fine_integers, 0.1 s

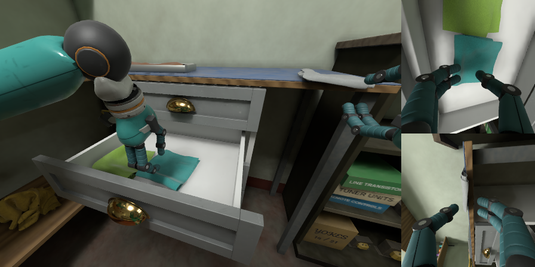R 509 -181 812, 98 17 7, 7 1 -100, 34, tips 0 -26 145, 12 25 146, -12 25 146. L 412 215 652, 30 0 -95, 95 0 30, 27, tips 0 22 145, 12 -21 146, -12 -21 146. Base. Head 17 29. Camera 175 27 874, 84 26 -48, 29 -96 0
50927,-18078,81197,-12361,10322,-11085,3405,0,-2609,14525,1151,2479,14644,-1152,2532,14635,41215,21514,65204,20617,20523,3103,2670,0,2250,14544,1152,-2140,14636,-1152,-2120,14630,0,0,0,2991,4991

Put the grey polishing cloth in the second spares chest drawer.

50915,-18075,81204,-12363,10320,-11084,3423,0,-2620,14522,1152,2490,14638,-1151,2543,14629,41801,21526,67996,20141,20041,3977,2679,0,2313,14509,1151,-2207,14645,-1152,-2216,14630,-2,-6,-1,2992,4984
